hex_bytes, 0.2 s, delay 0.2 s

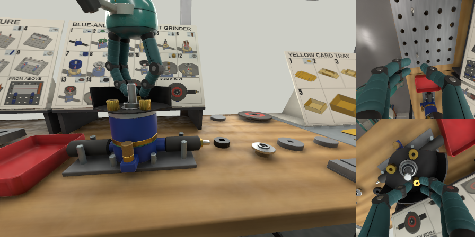R -80 13 258, -4 99 13, -92 -9 39, 15, tips 0 -16 145, 12 15 146, -12 17 147. L -479 -48 132, 0 100 0, 7 0 100, 19, tips 0 19 145, 12 -18 146, -12 -18 147. Base. Head -6 16. Camera 147, 0 27 96, 100 0 0

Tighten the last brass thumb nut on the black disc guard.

7EE8108017F98523F7DFF8008008008008008008007EB7F3800800800800800800D8B800800800800800800800800800800800800800800
